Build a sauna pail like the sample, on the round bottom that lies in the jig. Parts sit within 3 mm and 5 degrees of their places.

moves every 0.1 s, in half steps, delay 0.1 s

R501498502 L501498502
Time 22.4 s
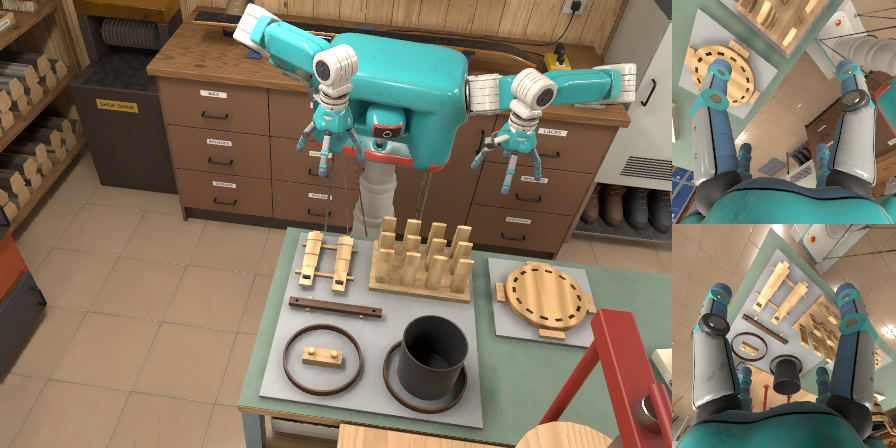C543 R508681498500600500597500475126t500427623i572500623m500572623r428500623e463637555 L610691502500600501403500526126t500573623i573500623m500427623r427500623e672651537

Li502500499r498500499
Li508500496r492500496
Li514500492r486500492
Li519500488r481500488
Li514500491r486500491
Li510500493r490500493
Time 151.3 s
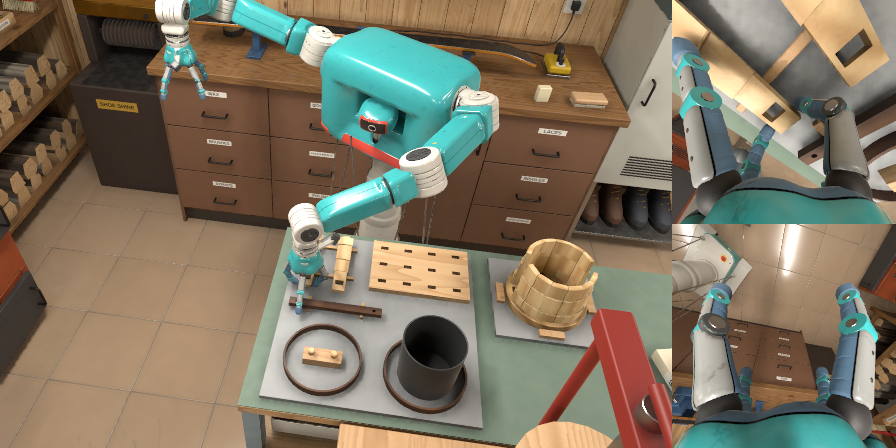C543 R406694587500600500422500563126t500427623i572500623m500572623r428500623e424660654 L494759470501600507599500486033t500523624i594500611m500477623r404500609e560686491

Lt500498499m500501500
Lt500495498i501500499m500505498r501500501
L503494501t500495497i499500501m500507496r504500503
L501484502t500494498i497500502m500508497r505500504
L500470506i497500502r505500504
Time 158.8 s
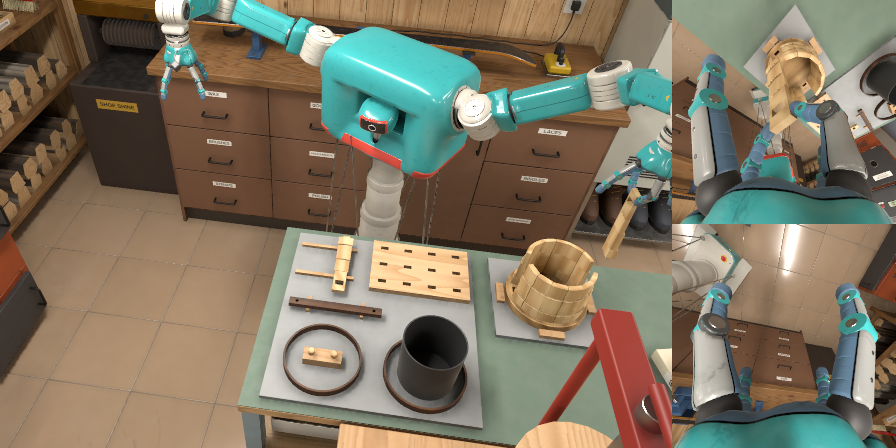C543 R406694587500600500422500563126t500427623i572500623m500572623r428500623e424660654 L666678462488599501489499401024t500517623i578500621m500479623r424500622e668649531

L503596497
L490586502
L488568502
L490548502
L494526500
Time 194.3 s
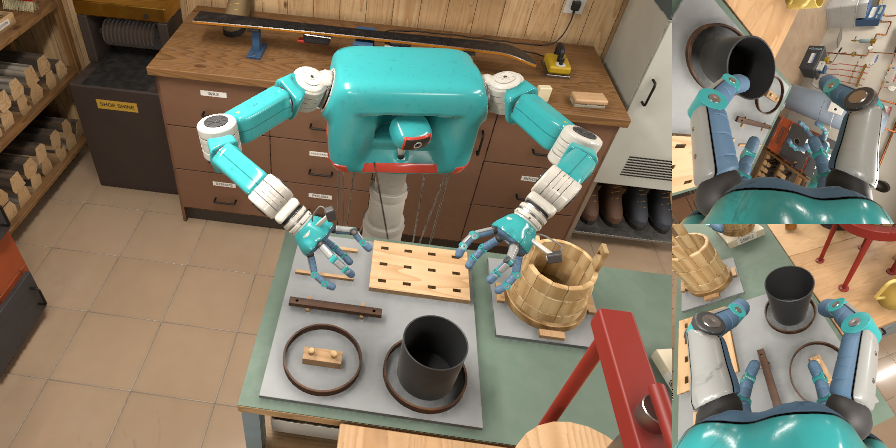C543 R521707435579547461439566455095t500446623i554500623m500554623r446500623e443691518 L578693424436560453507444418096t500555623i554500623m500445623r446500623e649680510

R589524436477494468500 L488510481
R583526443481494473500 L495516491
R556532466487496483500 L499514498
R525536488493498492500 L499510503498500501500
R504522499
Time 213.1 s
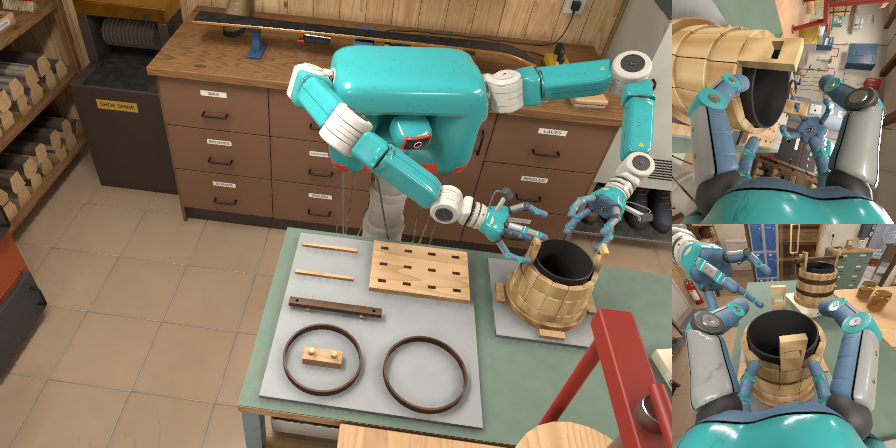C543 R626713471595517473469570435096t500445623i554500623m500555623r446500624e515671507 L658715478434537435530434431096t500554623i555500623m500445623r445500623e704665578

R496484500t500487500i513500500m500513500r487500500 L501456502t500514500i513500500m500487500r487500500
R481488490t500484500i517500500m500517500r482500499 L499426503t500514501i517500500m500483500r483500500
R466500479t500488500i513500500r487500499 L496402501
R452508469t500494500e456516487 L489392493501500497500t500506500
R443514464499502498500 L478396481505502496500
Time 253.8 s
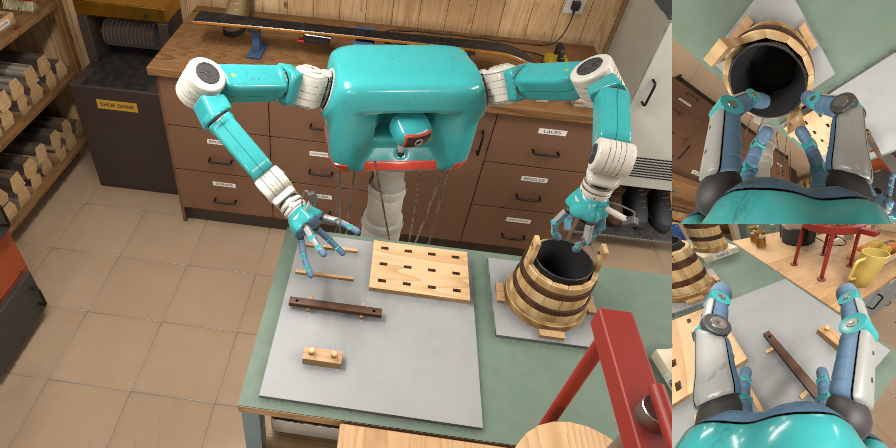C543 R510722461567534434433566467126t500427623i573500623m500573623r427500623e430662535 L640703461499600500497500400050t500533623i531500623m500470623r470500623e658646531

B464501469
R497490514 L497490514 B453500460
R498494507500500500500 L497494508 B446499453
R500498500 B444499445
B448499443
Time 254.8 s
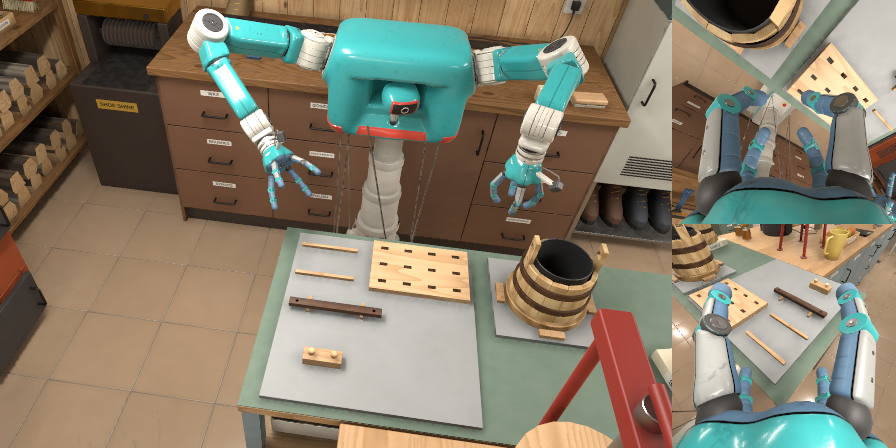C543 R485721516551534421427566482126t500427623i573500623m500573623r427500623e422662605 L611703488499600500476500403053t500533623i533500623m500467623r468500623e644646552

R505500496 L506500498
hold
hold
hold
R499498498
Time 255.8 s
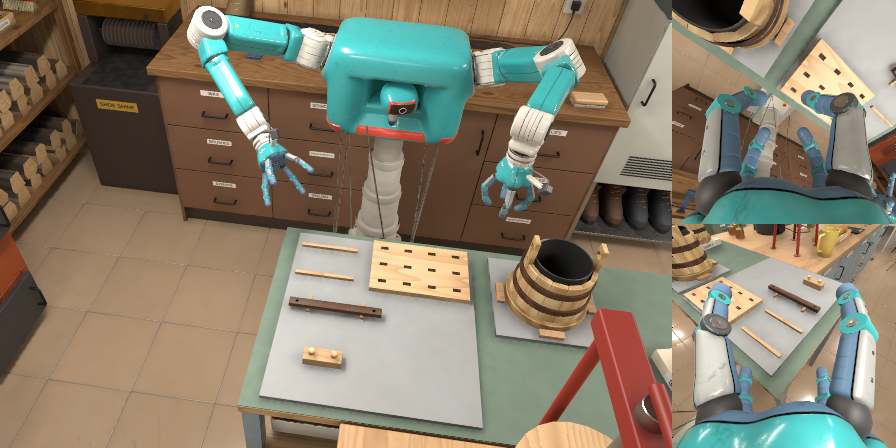C543 R482722517549534420427566484126t500427623i573500623m500573623r427500623e421662608 L608703486499600500474500404053t500533623i533500623m500467623r468500623e642646550

B506500476
L497496503 B510499464
R496498501 B513497456
B515496449
B517495443
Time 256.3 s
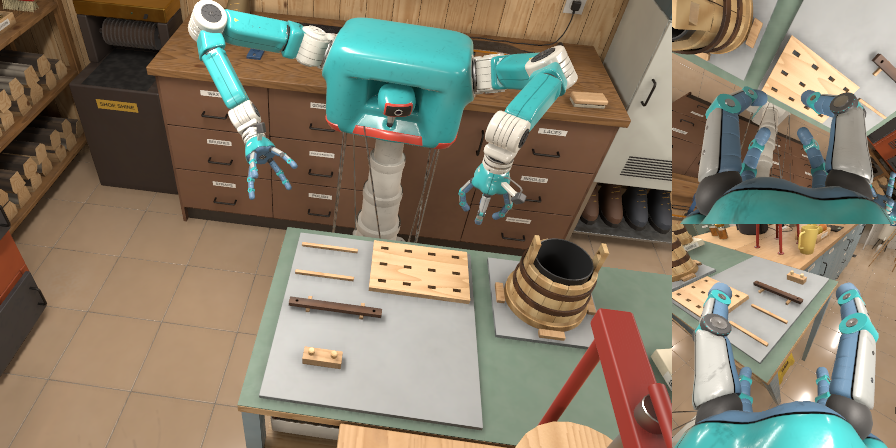C543 R468722523539534415425566492126t500427623i573500623m500573623r427500623e419662620 L590703477499600500462500407053t500533623i533500623m500467623r468500623e632646537

R501498502 L498496501 B519492442
L497498499 B520490442
B520488444
B520485447
B521483452
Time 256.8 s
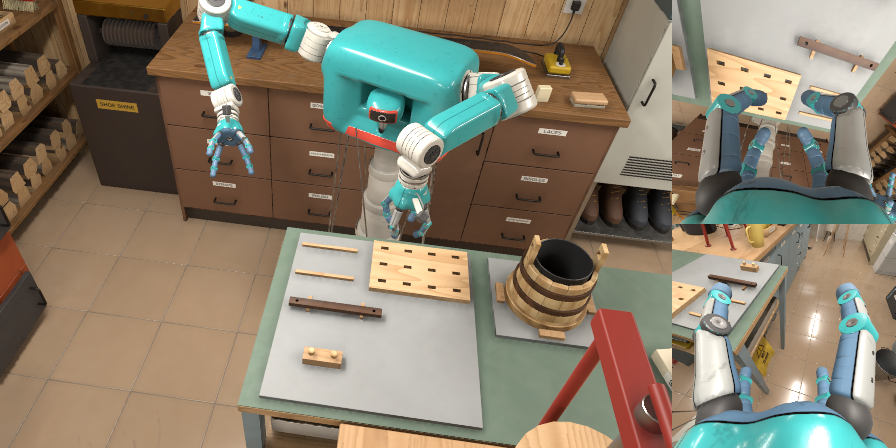C543 R439722542513534407426566514126t500427623i573500623m500573623r427500623e420662650 L543703464500600500438500422053t500533623i533500623m500467623r468500623e600647509

B520480456
B519479462
B517477471
B515475482
L503498501 B511474493
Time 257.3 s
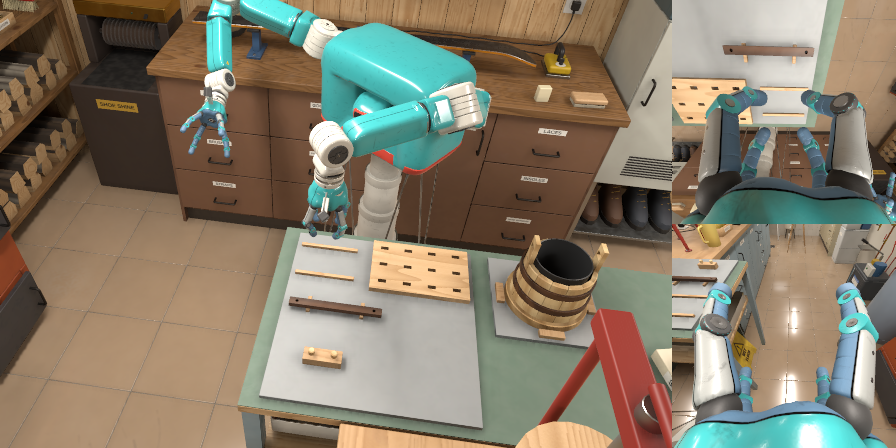C543 R420722563491534406432566531126t500427623i573500623m500573623r427500623e427662673 L502703463500600500421500439053t500533623i533500623m500467623r468500623e568647493

B507473505
R504494500 L507494502
L507494502
R503496501
hold
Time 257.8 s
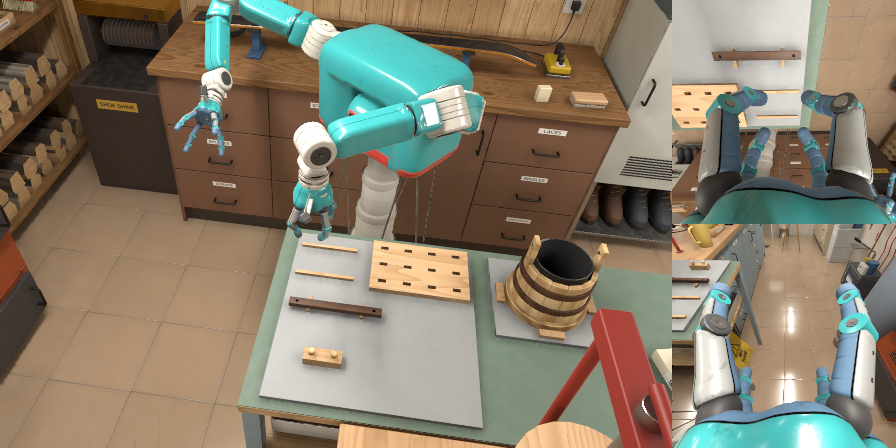C543 R418722563490534407432566532126t500427623i573500623m500573623r427500623e426662673 L498703461500600500420500440053t500533623i533500623m500467623r468500623e565646491

hold
hold
L501518497 B500500500
L498544494
L496576491
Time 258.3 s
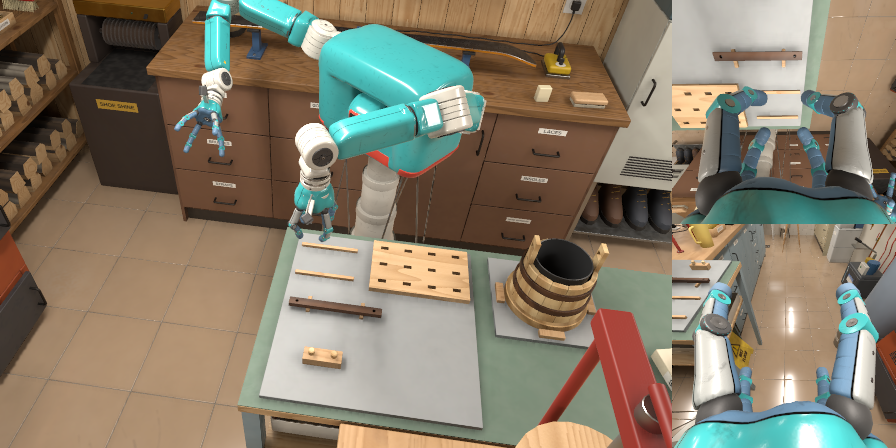C543 R418722563490534407432566532126t500427623i573500623m500573623r427500623e426662672 L498705461500600500420500440053t500533623i533500623m500467623r468500623e565647491

L494602483
L493620481
L493622481
L494612483498500501500
L495596487
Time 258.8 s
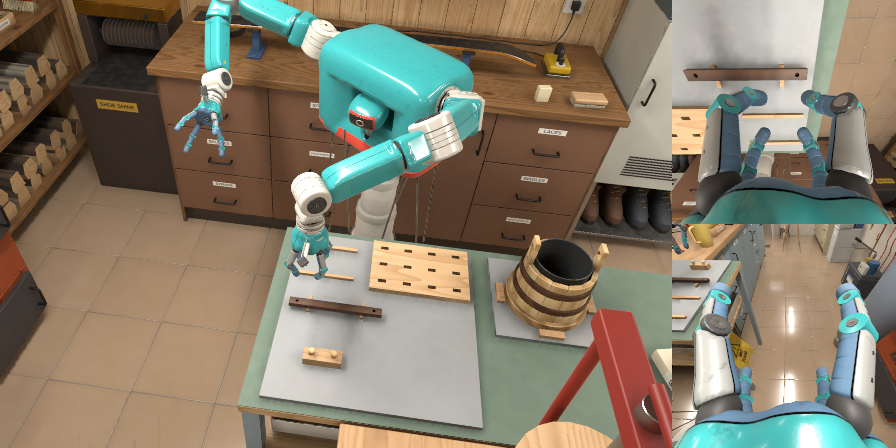C543 R418722563490535407432566532126t500427623i573500623m500573623r427500623e426662672 L496733457500600501420500440053t500533623i533500623m500467623r468500623e560661486

L497570493
L501544497
L502520499
hold
hold
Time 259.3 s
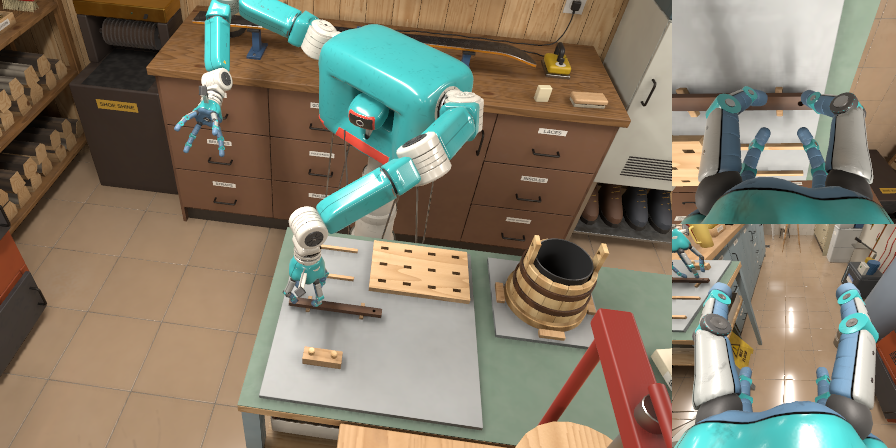C543 R418722563490534407432566532126t500427623i573500623m500573623r427500623e426662672 L495751454500600500420500440053t500533623i533500623m500467623r468500623e557672485

hold
hold
L503508501
L504518499
L504524499
L501522497500498500500t500496500i496500500m500504500r504500500
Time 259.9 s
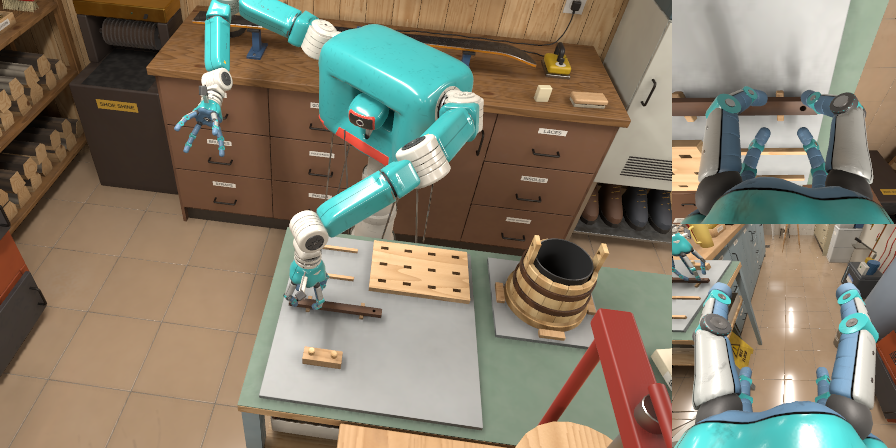C543 R418722563490534407432566532126t500427623i573500623m500573623r427500623e426662672 L496754454500600500420500440053t500533623i533500623m500467623r468500623e557674485

L502518499t500496499i494500499m500506499r506500499e489508504
L503514501t500488496i482500494m500518494r518500494e491504504
L501504502t500494500i494500500m500506500r506500500e496502501
Lt500491501i491500501m500509501r509500501e499506498
Lt500497502i502500502m500498502r497500502
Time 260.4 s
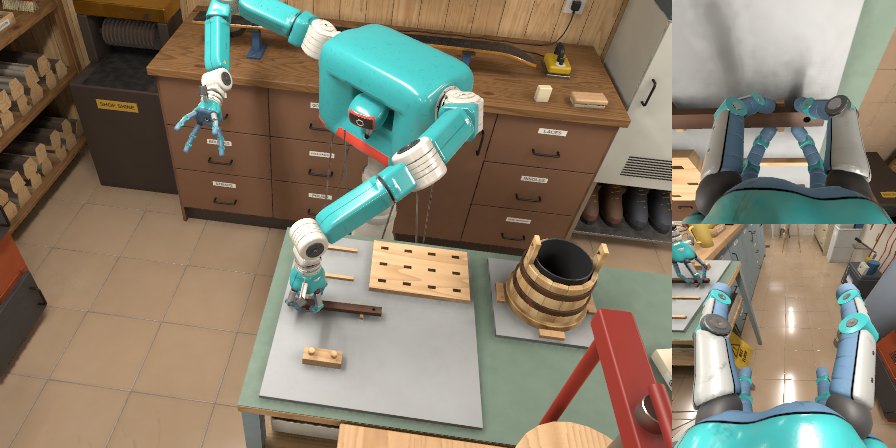C543 R418722563490534407432566532126t500427623i573500623m500573623r427500623e426662672 L496758454500600500421500439033t500524622i523500622m500478622r478500622e555676485

Lt500492496i485500493m500515493r514500493
Lt500483489i472500481m500528481r527500481
Lt500478485i466500475m500534475r533500475
L501484502i468500477m500532477r531500478
L503470501t500481488
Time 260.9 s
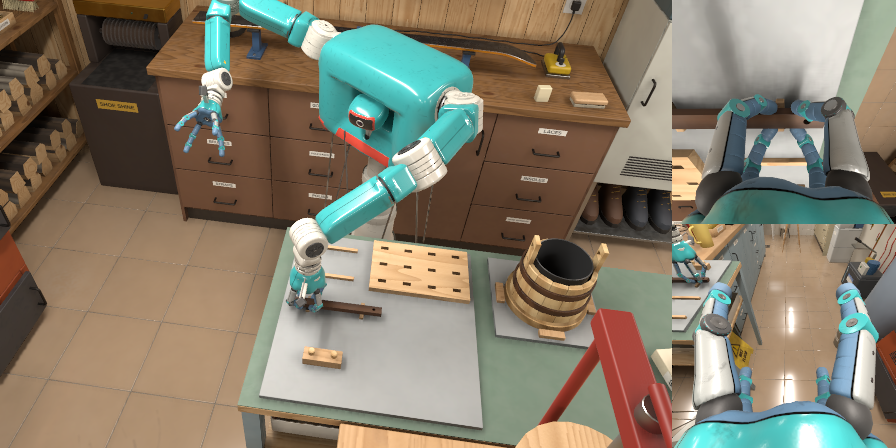C543 R418722563490534407432566532126t500427623i573500623m500573623r427500623e426662672 L496758454500600500421500439025t500519620i519500621m500481621r481500621e555677485

L507454502
L521444505
L553442516i469499478r531499478
L586446523
L605448529500502500500
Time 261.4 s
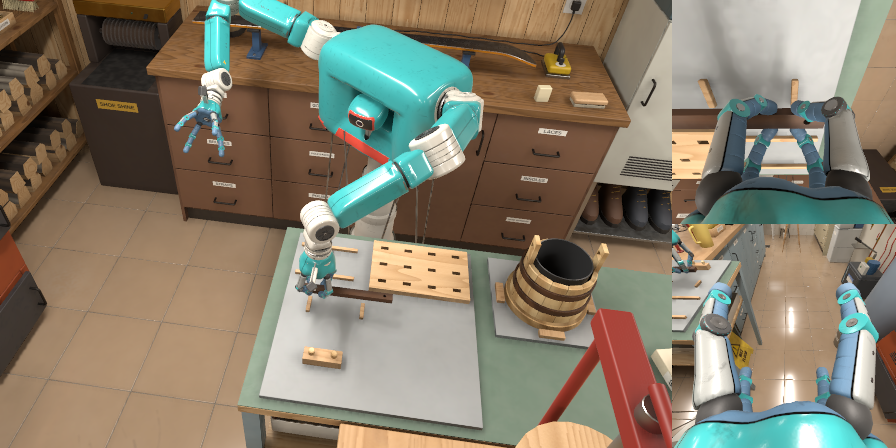C543 R417722563490534407432566532126t500427623i573500623m500573623r427500623e426662672 L504746456500600500421500439025t500519620i519500621m500481621r481500621e563666483

L608450530
L606450530
L608450530t500482489i469499478m500532476r531499477e617468505
L608450530i469499478r531499477e623484509
L607450528499500498500i469499478r531499477e625500514
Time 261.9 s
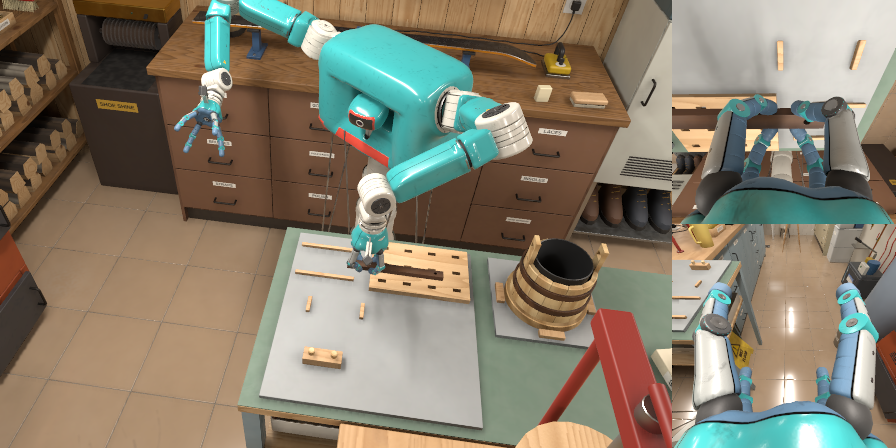C543 R418722563490534407432566532126t500427623i573500623m500573623r427500623e426662672 L533732464499600500420499440025t500520620i519500621m500481621r481500621e594651483

L607450528i469498478r531499478
L607448528t500482490i469498478r531498478
L609450527i469498478r531498478
L607452528i469498478r531498478
L595460526i469498478r531498478
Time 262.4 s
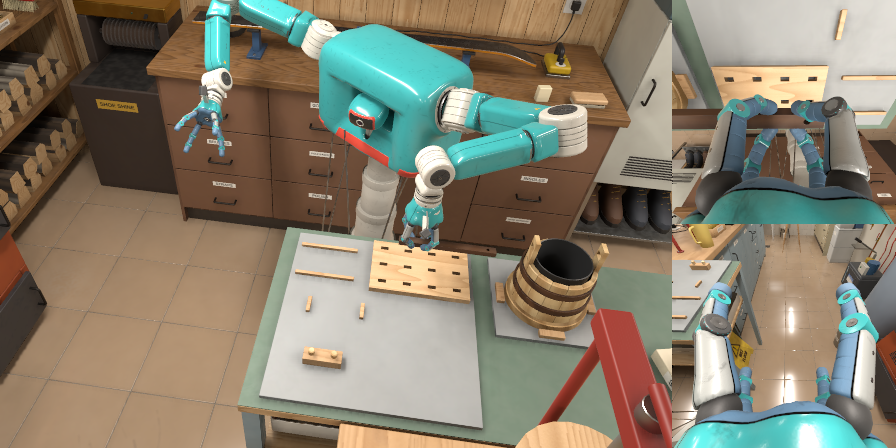C543 R418722563490534407432566532126t500427623i573500623m500573623r427500623e426662672 L562720471499600499420499440025t500520620i519500621m500481621r481500621e628654490

L577472522i469498478r531498478
L547496512i469498478r531498478
L521516505i469498478r531498478
L505516502i469498478r531498478
Li469498478r531498477
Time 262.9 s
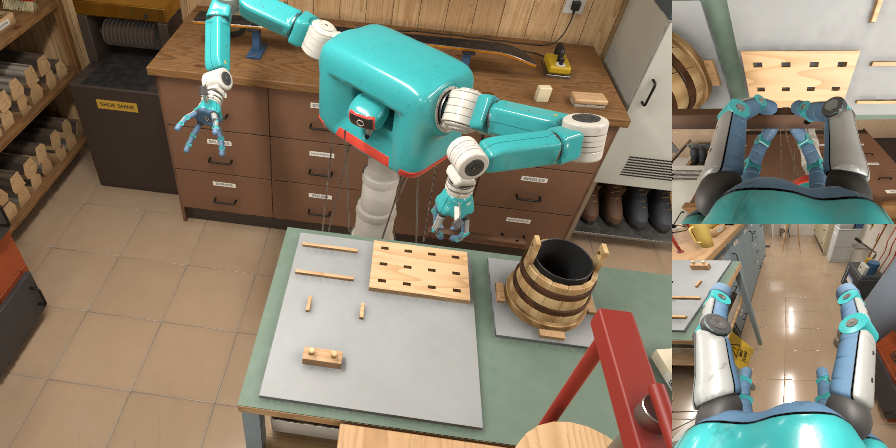C543 R418722563490534407432566532126t500427623i573500623m500573623r427500623e426662672 L576718475500600500420500440025t500520620i519500621m500481621r481500621e645664499

Li469498478r531498477
Li469497478r531498478
L502498499i469497478r531497478
Li469497478r531497477
Li469497478r531497477
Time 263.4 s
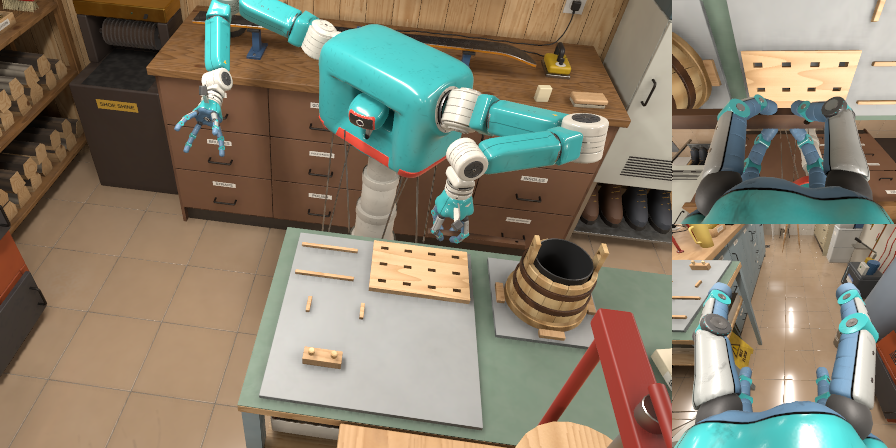C543 R418722563490534407432566532126t500427623i573500623m500573623r427500623e426662672 L576718475500600500420500440025t500520620i519500621m500481621r481500621e645664498

Li469497478r531497477
Li469497478r531497477
L503500501501500497500i469497478r531497477
L505502502500502496500i469497478r531497477
L507504502502504495500i469497478m499532475r531497477
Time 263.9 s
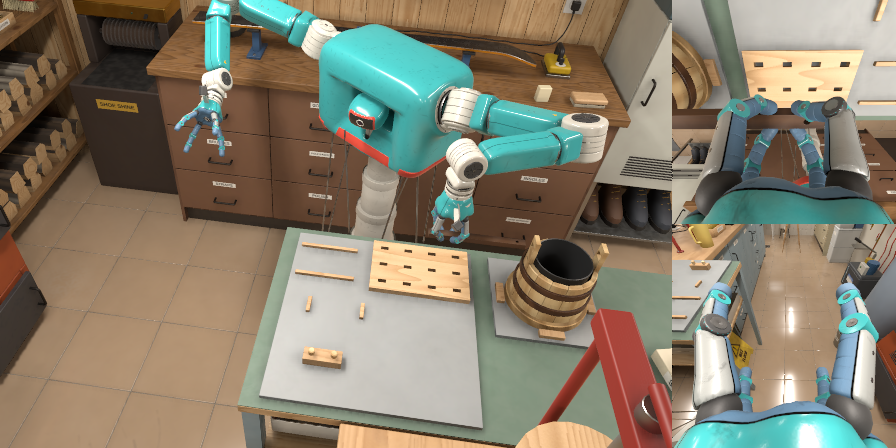C543 R418722563490534407432566532126t500427623i573500623m500573623r427500623e426662672 L576719475501600501420501440025t500520620i519500621m500481621r481500621e645664498

L507504502502504495500i469497478r531497477
L509504501502504493500t500483491i469497478r531497477
L508504499503504492500i469497478r531497477
L506506500504504494500i469497478r531497477
L507504502502504495500i469497478r531497477
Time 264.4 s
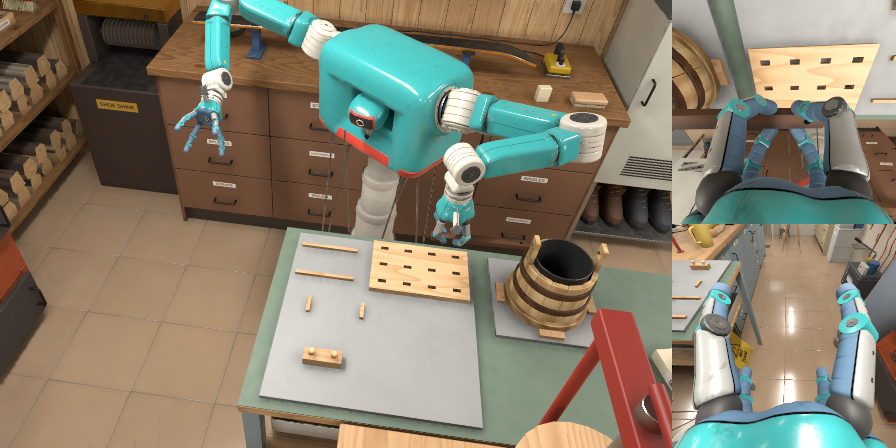C543 R418722563490534407432566532126t500427623i573500623m500573623r427500623e426662672 L578720475507600503418507444025t500520620i519500621m500481621r481500621e644663497

L508502503i469497478r531497477
L508502503i469497478m499533475r531497477
L508502503i469496478m499533475r531497477
L507500502i469496478r531497477
L509500501i469496478r531496477
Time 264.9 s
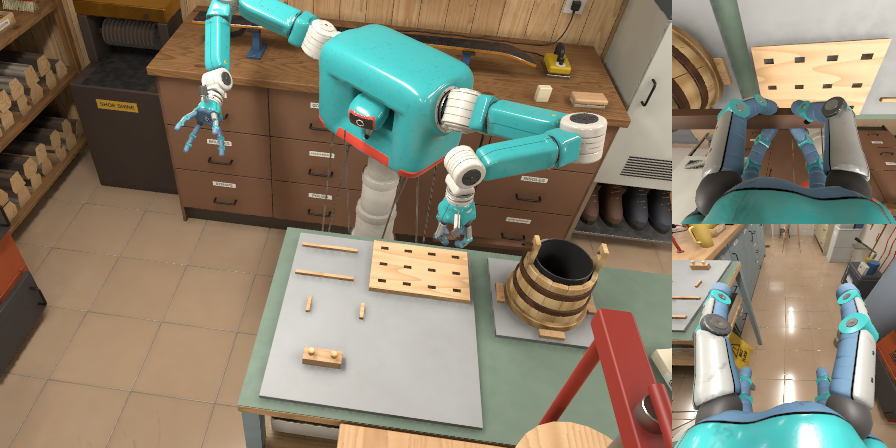C543 R418722563490534407432566532126t500427623i573500623m500573623r427500623e426662672 L580722476509600504417509445025t500520620i519500621m500481621r481500621e644663498

L510500503t500483491i469496478r531496477
L508500503i469496478m499533474r531496477
L507500502i469496478m499533474r531496477
L506496500501498502500i469496478m499533474r531496477
L505490496501496504500i469496478r531496477
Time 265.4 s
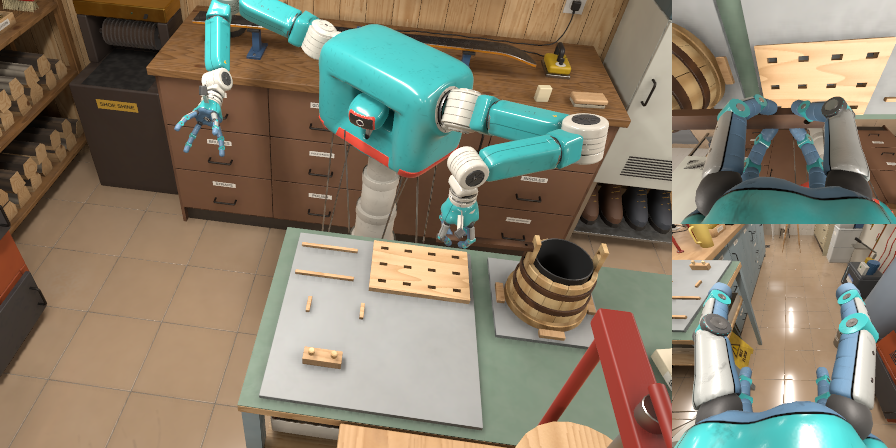C543 R418722563490534407432566532126t500427623i573500623m500573623r427500623e426662672 L582722476508600504417509445025t500520620i519500621m500481621r481500621e646664499

L506488493i469496478m499533474r531496477
L507490495500498504500i469496478m499533474r531496477
L507490495500496504500i469496478m499533474r531496477
L507490495501496504500t500484491i469496478m499533474r531496477
L509492495501498504500i469496479m499533474r531496477
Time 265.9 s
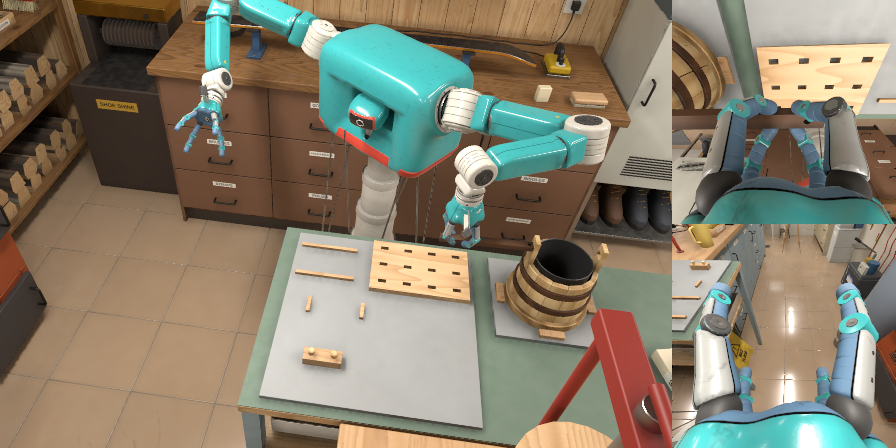C543 R418722563490534407432566532126t500427623i573500623m500573623r427500623e426662672 L583720474505600504419506442025t500520620i519500621m500481621r481500621e648666500

L509492495499498503500i469496479m499533474r531496477
L511492496499498503500t500484492i469496479r531496477
L511492496501498502500i469496479r531496477
L507496497501498502500i469496478m499533473r531496477
L502498499i469496478m499533473r531496477
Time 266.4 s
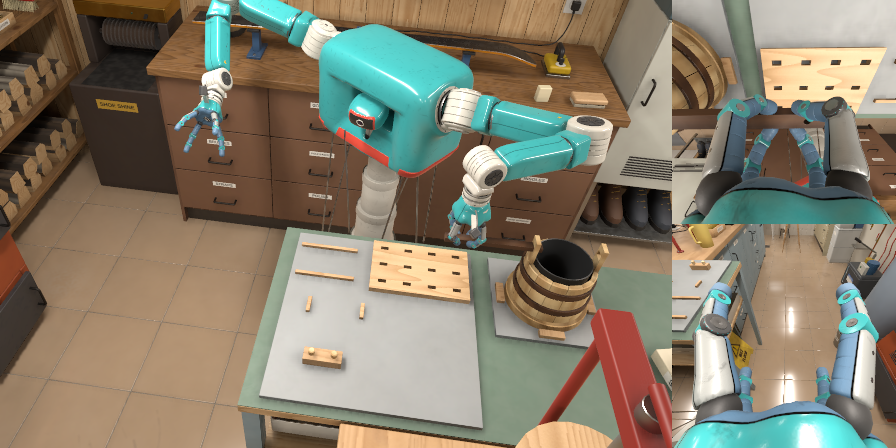C543 R418722563490534407432566532126t500427623i573500623m500573623r427500623e426662672 L586719473502600505420504440026t500520620i519500621m500481621r481500620e650668502

Li469496478m499532475r531496477
Li469496478m499532475r531496477
L503498501i469496478m499532475r531496477
L517498500i469496478m499532475r531496477e508518505
L533496496i469496478m499532475r531496477e518526514
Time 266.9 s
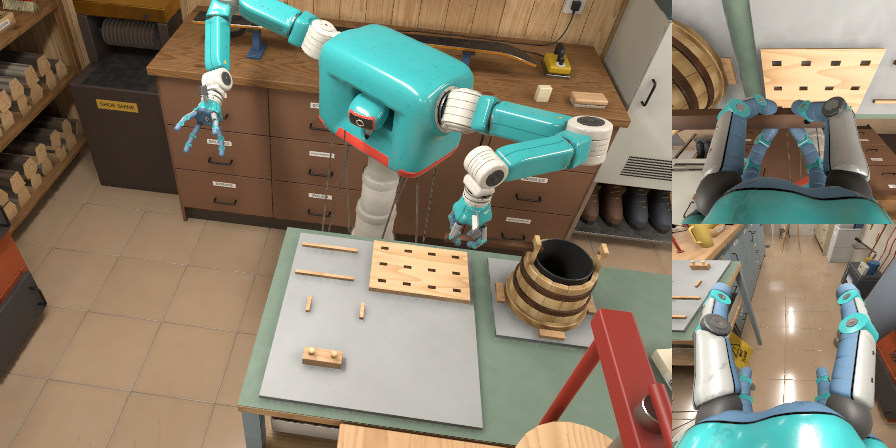C543 R418722563490534407432566532126t500427623i573500623m500573623r427500623e426662672 L586719473502600505420504440026t500520621i519500621m500481621r482500621e650668502

L547496495i469496479m499532475r531496477
L555498494i469496479m499532475r531496477
L549498494i469496478m499533473r531496477
L541498495i469496478r531496477
L525496497i469496478m499533474r531496477
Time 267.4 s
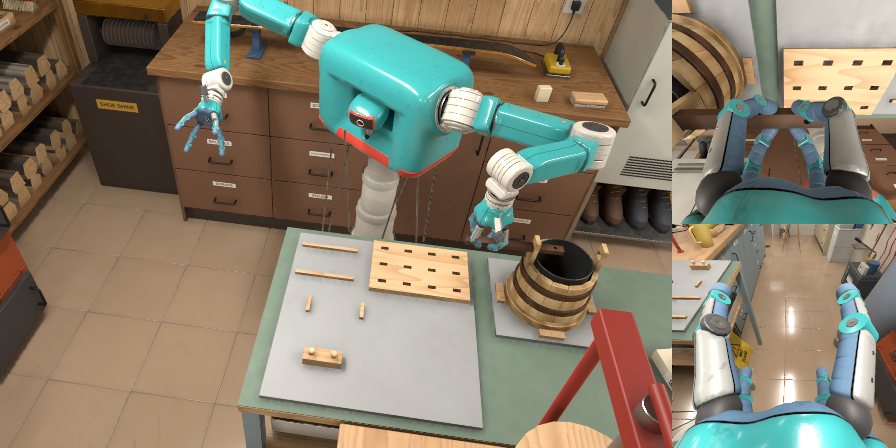C543 R418722563490534407432566532126t500427623i573500623m500573623r427500623e426662672 L598719471501600505420504440026t500520621i519500621m500481621r482500621e657675509

L511496500i469496478m499532475r531496477e502492506
L503498501i469496478r531496476
Li469495478m499532475r531496477
Li469495478m499532475r531496477
Li469495478r531496476
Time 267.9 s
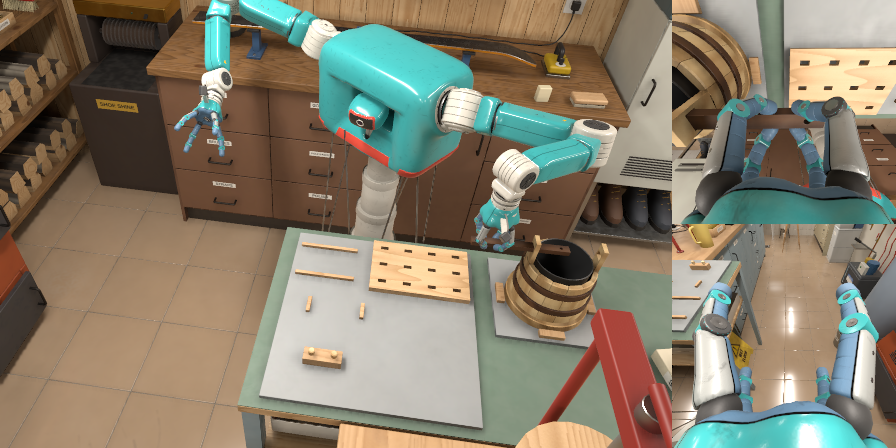C543 R418722563490534407432566532126t500427623i573500623m500573623r427500623e426662672 L600719471501600505420504440026t500520621i519500621m500481621r482500621e658675511

Lt500485492i469495478r531496476
Li469495478r531495476
Li469495478m499533474r531495476
L509498501i469495478r531495476
L517496500501500502500i469495479m499532475r531495477
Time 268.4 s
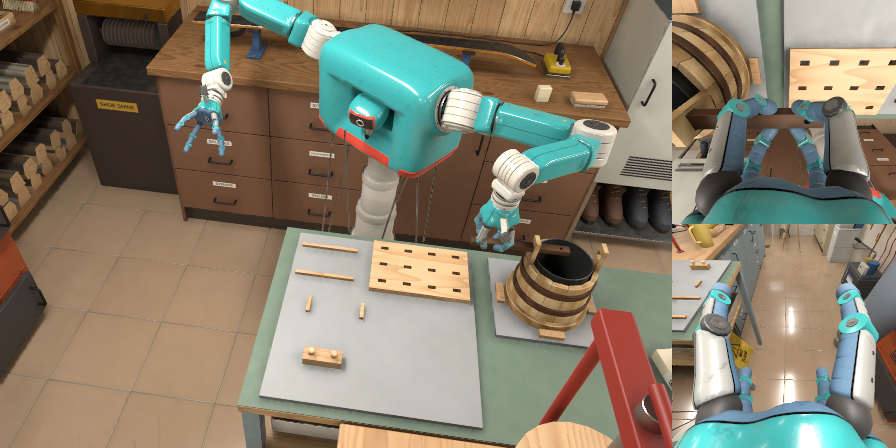C543 R418722563490534407432566532126t500427623i573500623m500573623r427500623e426662672 L601719471501600505420504440026t500520621i519500621m500481621r482500620e658675511

L529496498i469495479r531495477
L539498496i469495478r531495476e512500521
L547498495t500485493i469495478m499533474r531495477e514494527
L549496494i469495478r531495477e516490530
L544496496i469495479r531495477e512490525
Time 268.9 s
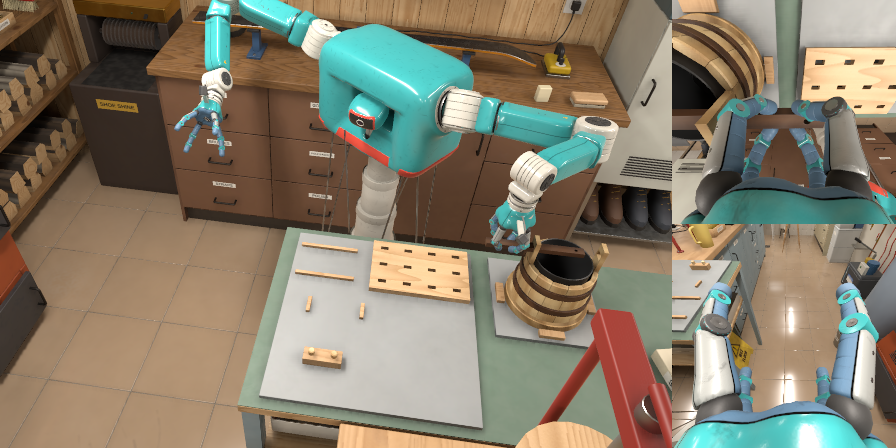C543 R418722563490534407432566532126t500427623i573500623m500573623r427500623e426662672 L610719469500600505420503440026t500520621i519500621m500481621r482500620e662676516

L533498496i469495479r531495477e507486519
L520498497i469495479m499532475r531495477
Li469495478r531495476
Li469495478m499532474r531495477
Li469495478r531495477
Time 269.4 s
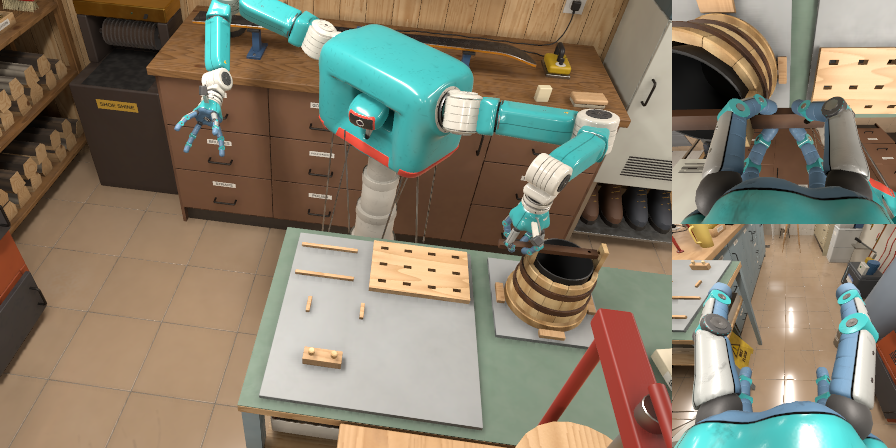C543 R418722563490534407432566532126t500427623i573500623m500573623r427500623e426662672 L616719469500600505420503440026t500520621i519500621m500481621r482500620e664674520

Li469495479r531495477
Li469495479r531495477
Li469495479r531495477
Lt500484492i469495478r530495477
Li469495478r530495477
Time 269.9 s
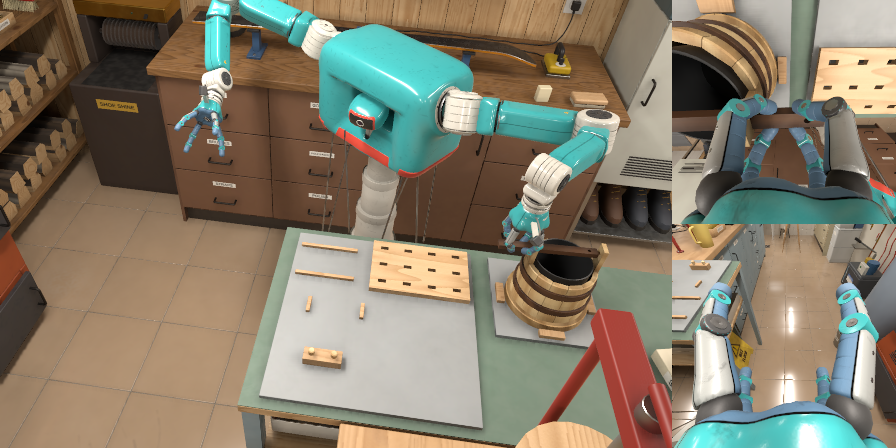C543 R418722563490534407432566532126t500427623i573500623m500573623r427500623e426662672 L616719469500600505420503440026t500521621i519500621m500481620r482500620e664674520

Li469495478m500532475r530495477
L503496501i469495478r530495477
L507496502502502499500i469495478r530495477
L509498501i469495478r530495477
L506498500i469495478r530495477
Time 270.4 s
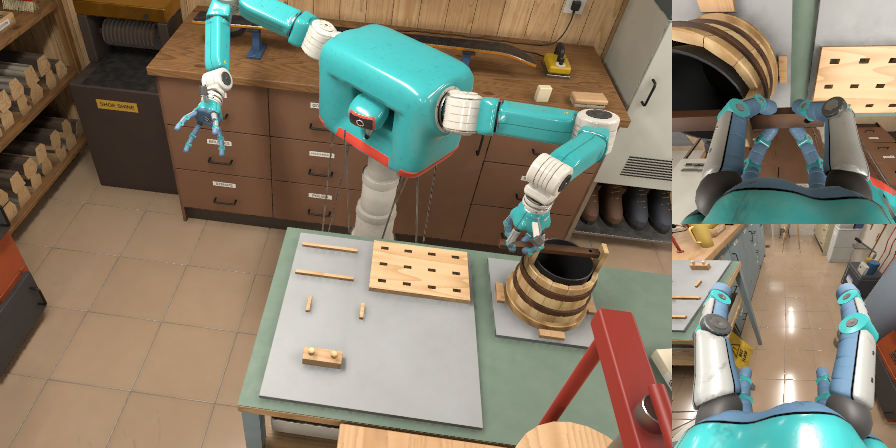C543 R418722563490534407432566532126t500427623i573500623m500573623r427500623e426662672 L617719469500600506419504441026t500521621i519500621m500481620r482500620e664674521

L506496500498500501500i469495478r530495477
L506496500i469495478r530495477
L506496500501498502500i469495478r530495477e503492507
L506496500501498502500i469495478r530495477e500486506
L506498500i469495478r530495477e500488504
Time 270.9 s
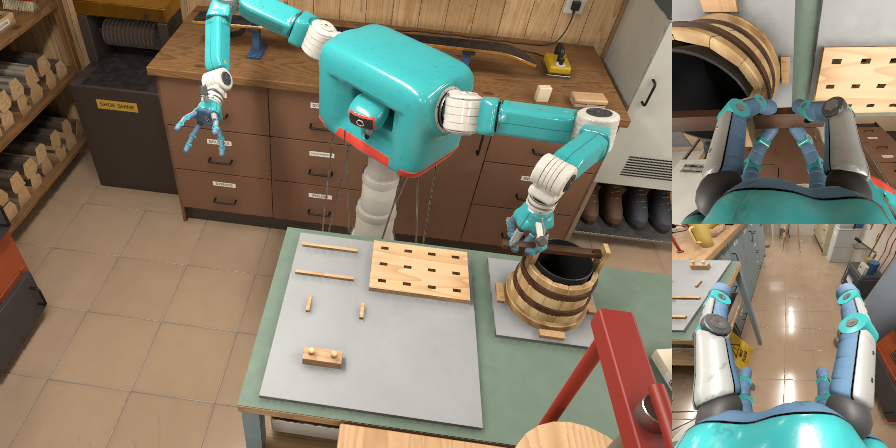C543 R418722563490534407432566532126t500427623i573500623m500573623r427500623e426662672 L618719468499600506420503441026t500521621i519500621m500481620r482500620e664673522

L508498499i469495478r530495477e501496504
L507498502i469495478r530495478
L504496500499500498500i469495478r530495478
Li469495478r530495477
Li469495478r530495478
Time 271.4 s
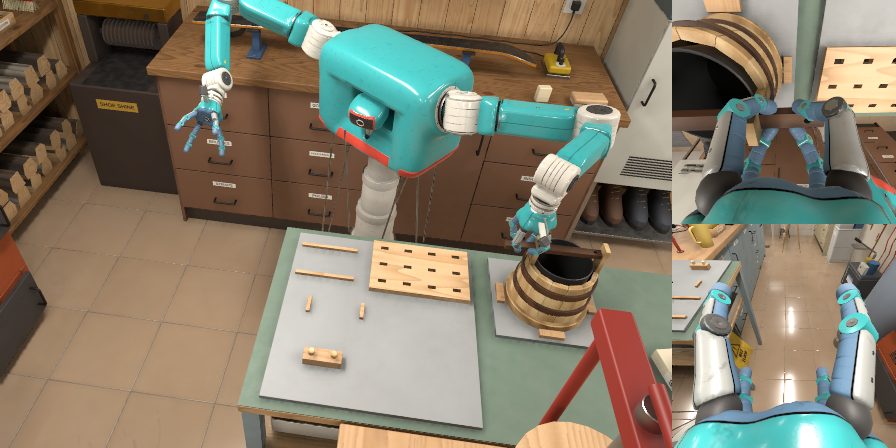C543 R418722563490534407432566532126t500427623i573500623m500573623r427500623e426662672 L619719468499600506420503441026t500521621i519500621m500481620r482500620e664672523

L501498502i469495478r530495478
Lt500487495i473498484m500530479r526498483
Lt500502503i499497501m500514495r501497501
Lt500526507i537497507m500482507r462497507
Lt500543504i567499494m500454505r431499495
Lt500540500i563500488m500453503r435500489
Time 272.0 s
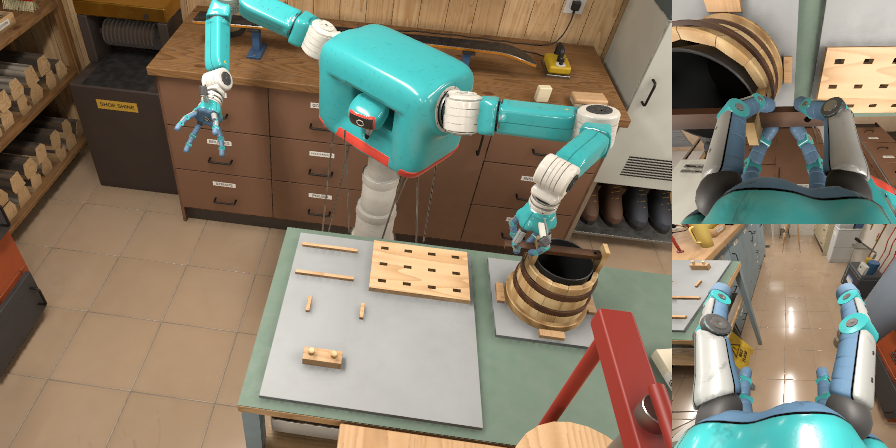C543 R418722563490534407432566532126t500427623i573500623m500573623r427500623e426662672 L619719468499600506420503441034t500528625i527500625m500480622r475500624e664672523

Lt500526495m500466496r460500485
Lt500513496i517500490m500481495r483500490
Lt500507497i511500492r489500492
Li507500494r492500494
L500494500t500495500m500504499
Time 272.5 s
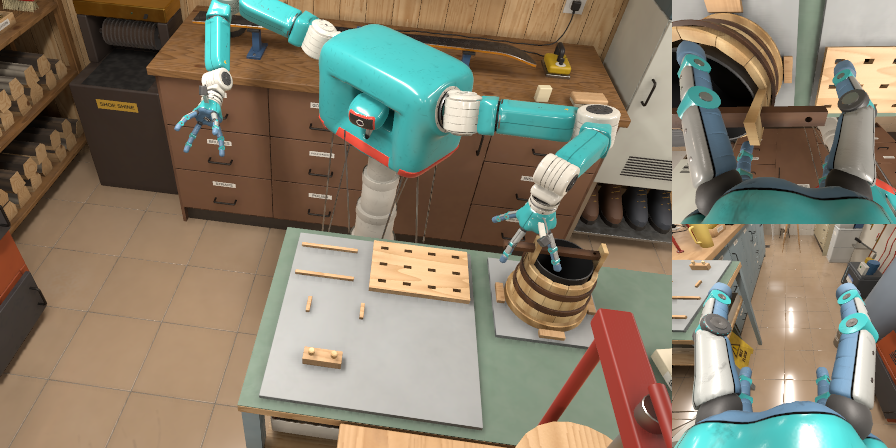C543 R418722563490534407432566532126t500427623i573500623m500573623r427500623e426662672 L619719468500600506420503441126t500572624i592500612m500430624r409500613e664672523

L500478500t500487500m500511500
L498460501t500487500i503500497m500511500
L490438495501496502500t500490499m500510499e491482488
L472432487501490504500t500494500m500510500e480474471
L435468471503480503500t500495500m500511500e464474445
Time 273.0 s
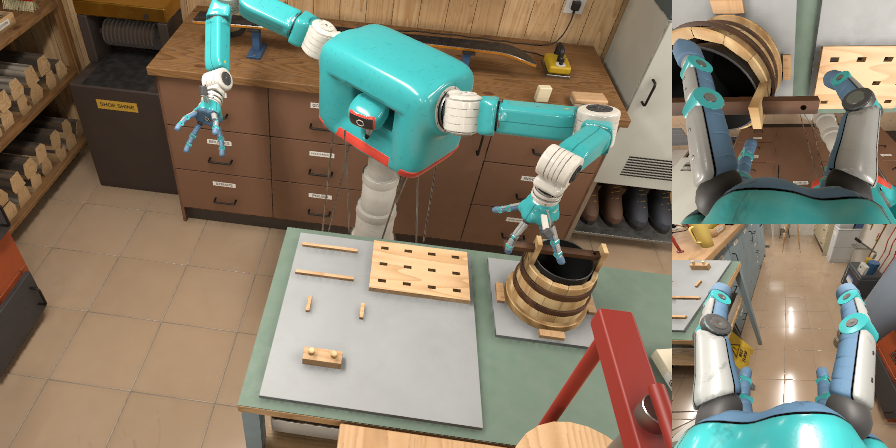C543 R418722563490534407432566532126t500427623i573500623m500573623r427500623e426662672 L619711468499600506420503440104t500558623i592500612m500441624r405500609e663670521

L403510453503472503500t500496500m500512500e447476424
L389532446504464505500t500494500m500511500
L389536446503460507500t500493500m500511500
L391534449503456507500t500492500m500512500
L391534449503454507500t500492500m500512500
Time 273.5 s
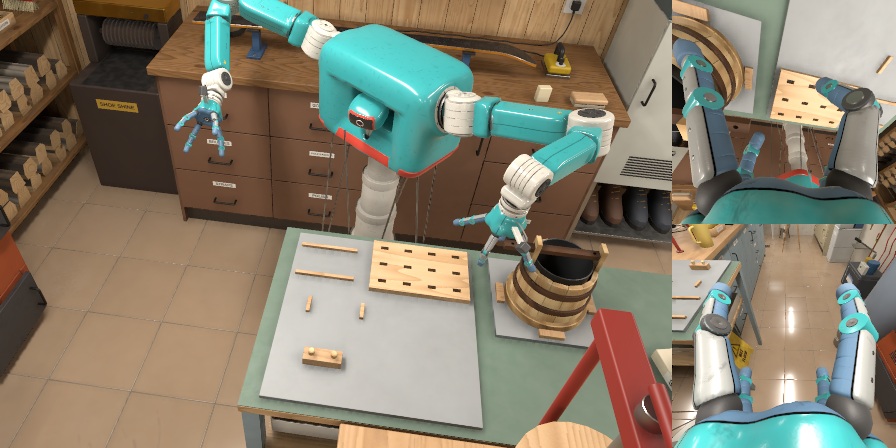C543 R418722563490534407432566532126t500427623i573500623m500573623r427500623e426662672 L594712456493599508440503420079t500550623i592500612m500457623r405500609e649664503

L391534449501452508500t500492500m500512500
L391534449500450511500t500489500m500513500
L391534449500450511500t500488500m500511500e419502451
L393534449499450509500t500488500m500506500e415504455
L391532449499450509500t500487500m500504500e410510459
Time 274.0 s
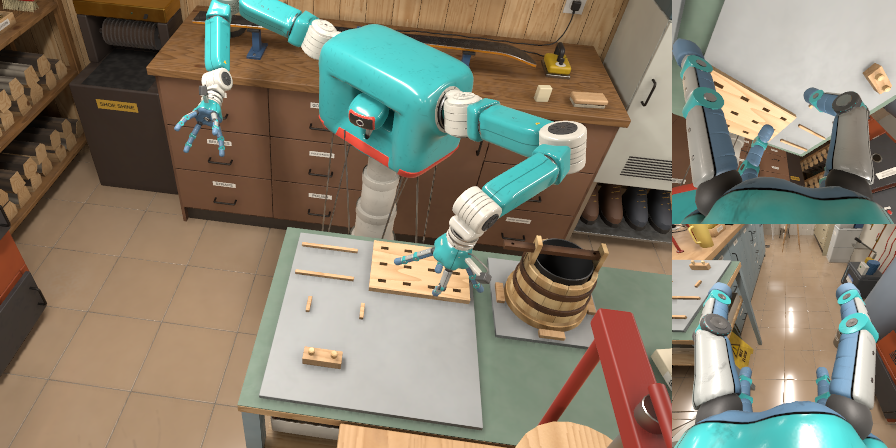C543 R418722563490534407432566532126t500427623i573500623m500573623r427500623e426662672 L563722442483598505482502402047t500535623i592500612m500475624r405500609e628663486

L392534451499450509500t500496499m500508498e407518465
L392534451497454510500t500488494i502500499m500521490r501500501e403520470
L391532449497456508500t500496499i504500497m500504498r499500499
L391532449496460506500t500490497i502500499m500509495r501500501
L397538454496466506500t500503503i502500498m500489505r499500499
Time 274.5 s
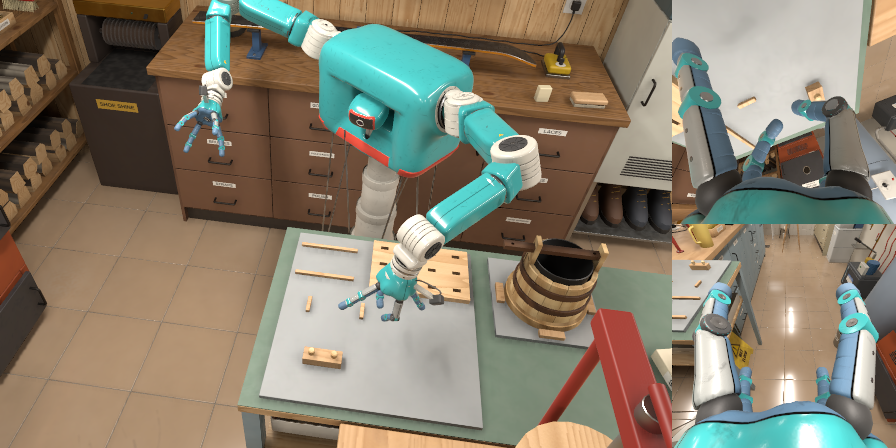C543 R418722563490534407432566532126t500427623i573500623m500573623r427500623e426662672 L533732427476597495526501404016t500519620i594500611m500490619r405500610e601668477

L412554461496472506500t500503502m500490504
L435566469497478503500r498500498
L466560483t500501501i501500499
L490542495498496501500
L502520499
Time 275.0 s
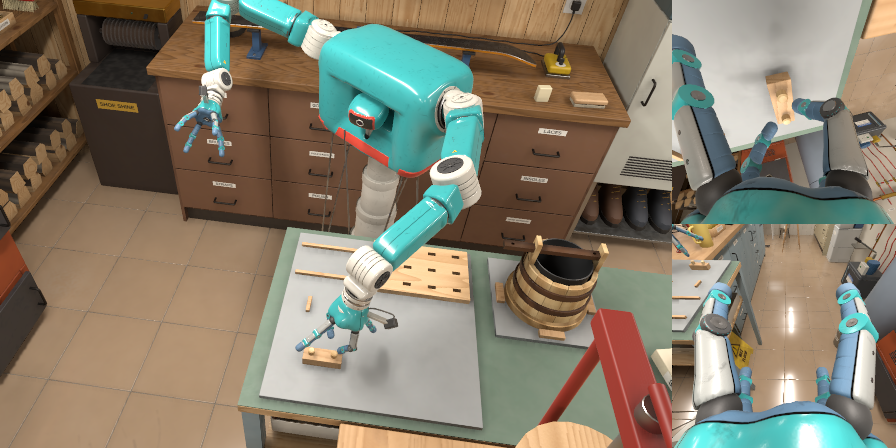C543 R417722563490535407432566532126t500427623i573500623m500573623r427500623e426662672 L512747417475596487548500412028t500521623i596500609m500480623r405500610e574682477

L504504500
hold
hold
hold
hold
